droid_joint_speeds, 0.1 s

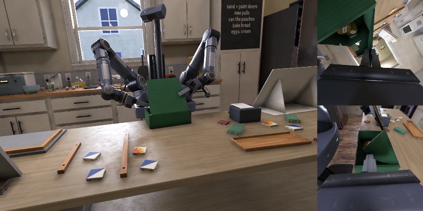R joints 42 28 15 114 39 66 -149, 379 -182 931, 6 91 -40, 99 -1 14, 0. L joints 3 27 2 125 82 48 -8, 415 10 979, 24 -91 -34, 81 0 59, 7. Torso joints 479. Base. Camera 1319 -301 1142, -96 19 -22, 21 98 -6

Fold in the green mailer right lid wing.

[0.00, 0.00, 0.00, 0.00, 0.00, 0.00, 0.00, 1.00, 0.20, 0.18, 0.06, 0.33, 0.60, 0.16, -1.59, 1.00, 0.000, 0.000, 0.000, 0.00]
